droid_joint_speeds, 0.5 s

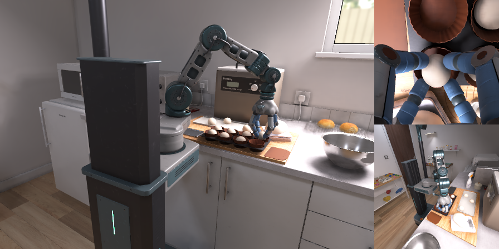R joints -13 71 22 104 0 54 -99, 425 -290 922, 0 0 -100, 75 66 0, 36, tips 0 -27 157, 25 0 157, 0 28 157, -28 0 157. Torso joints 582. Base. Camera -632 -446 1281, 85 43 -31, 46 -89 2

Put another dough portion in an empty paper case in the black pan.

[0.02, -0.03, -0.09, -0.05, 0.00, 0.14, 0.01, 0.73, 0.000, -0.012, 0.001, 0.018, 0.000, 0.003, 0.000, 0.017, 0.003, -0.017, 0.000, 0.004, 0.000, 0.000, 0.000, 0.000]
